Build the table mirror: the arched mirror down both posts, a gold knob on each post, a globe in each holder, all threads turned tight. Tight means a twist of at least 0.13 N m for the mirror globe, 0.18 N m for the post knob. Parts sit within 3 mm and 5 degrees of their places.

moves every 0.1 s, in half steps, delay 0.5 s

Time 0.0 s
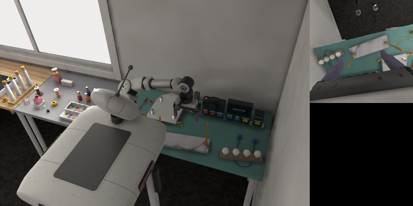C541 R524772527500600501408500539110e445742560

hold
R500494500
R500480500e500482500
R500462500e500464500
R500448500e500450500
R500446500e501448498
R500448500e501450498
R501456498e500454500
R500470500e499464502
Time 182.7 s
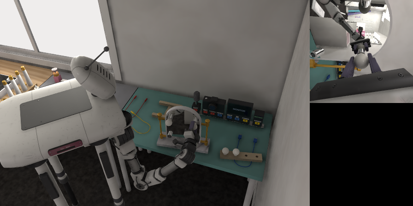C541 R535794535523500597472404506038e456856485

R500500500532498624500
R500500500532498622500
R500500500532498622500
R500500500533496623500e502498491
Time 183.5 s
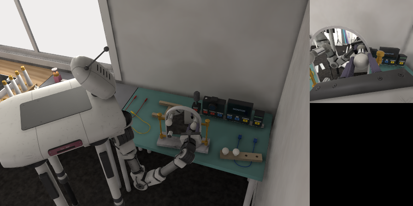C541 R536794536525500597596484476038e455857485

R502500501533498623500
R502500501533498623500
R502500501533498623500
R502500501532498624500e498500493
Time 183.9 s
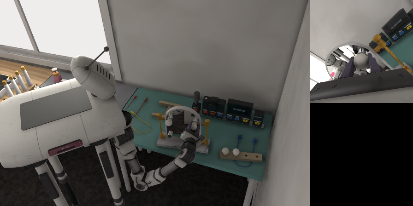C541 R536794536524500597566573484038e456856484

R502500501532498624500
R502500501532498624500
R500500500532498624500
R500500500532498624500
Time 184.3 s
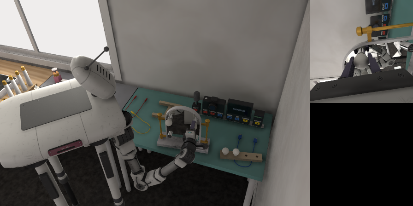C541 R536794536524500597488599503038e456856485

R500500500530498623500
R500500500529498615510
R500500500519498576509
R500500500510498533500
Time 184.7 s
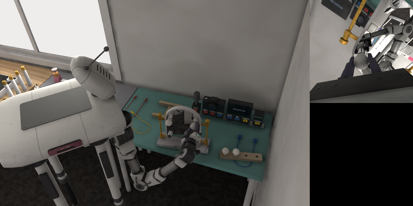C541 R536794536524499597425563519038e455856484

hold
hold
hold
R500500500499498492500
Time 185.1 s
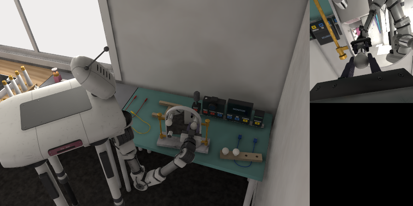C541 R536794536525500597404485524038e455856485

R500500500489500453500
R500500500476500410500e501500493
R500500500467502383500
R500500500467502377500
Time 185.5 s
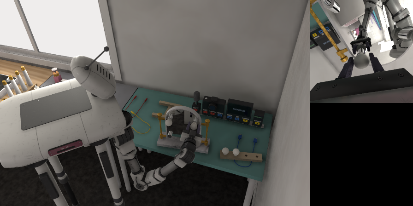C541 R536794536524500597405479524047e455856485

R500500500467502377500
R500500500467500377500
R500500500468502376500
R500500500470502377500
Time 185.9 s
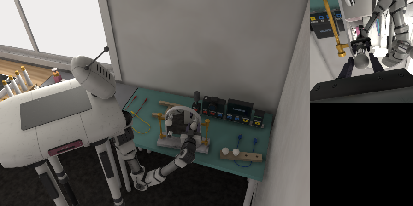C541 R536794536524500597407530523047e456856484

R500500500468502378500
R500500500467502377500
R500500500467502377500e499498494
R500500500467500377500
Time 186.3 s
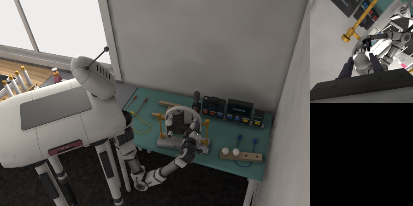C541 R536794536524500597463593509047e456856484

R500500500467500377500
R500500500468500376500
R500502500470502377500
R500500500470502377500
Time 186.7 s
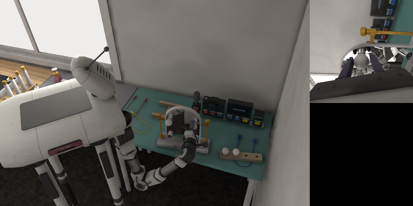C541 R536794536524500597545589489047e456856485

R500500500467502377500
R500500500467502377500
R500500500467502377500
R499500502468500376500
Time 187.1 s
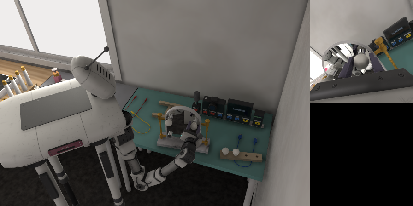C541 R536794536524500597595522477047e456856485

R500500500467500377500e501500493
R500500500468500378500
R501500498468502378500
R500500500469502384496
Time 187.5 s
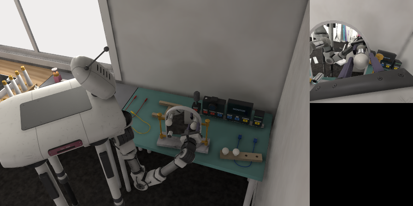C541 R536794536524500597577439481047e456857485

R500500500479502423500
R500500500490500467500
hold
R500500500500500500496
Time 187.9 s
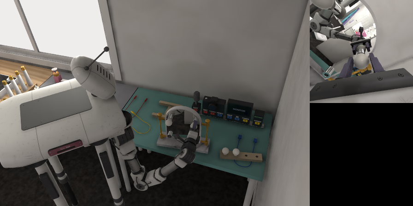C541 R536794536524500597505400499047e456857485

hold
R500500500500500500496
hold
R500500500502500507496
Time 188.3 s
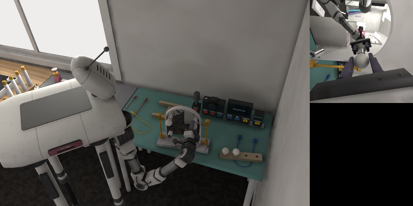C541 R536794536524500597470405508043e456857485

R500500500514500547500
R500500500525498591500
R500500500531498616500
R500500500532498622500
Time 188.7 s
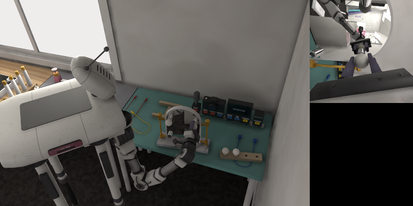C541 R536794536524500597470405507038e456857485

R500500500533498623500e498498493
R500500500533498623500
R500500500532498622500
R500500500530498623500
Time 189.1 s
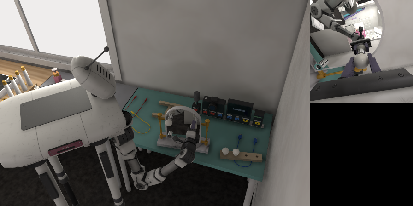C541 R536794536524500597510401497038e456857485

R500500500532496624500
R500500500533496623500
R500500500533498623500
R500500500533498623500
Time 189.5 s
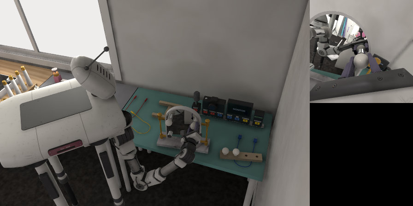C541 R536794536524499597580443480038e455857485

R500500500533498623500
R500500500533496623500
R501500498533496623500e501498488
R501500498533498623500
